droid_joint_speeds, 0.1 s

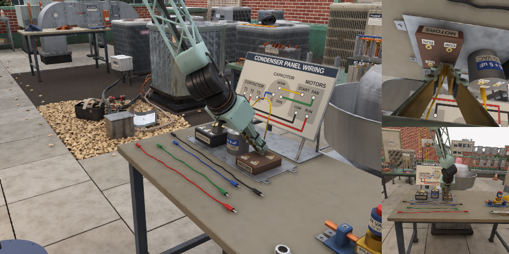R joints 45 66 86 -81 -28 44, 873 -620 63, 67 -1 -74, 1 100 0, 11. Torso joints 256. Base. Camera 105 -1343 535, 52 77 -36, 83 -56 -1

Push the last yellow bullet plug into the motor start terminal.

[-0.03, -0.02, 0.00, -0.04, 0.07, 0.12, 0.85, 0.000, 0.000, 0.000, 0.00]
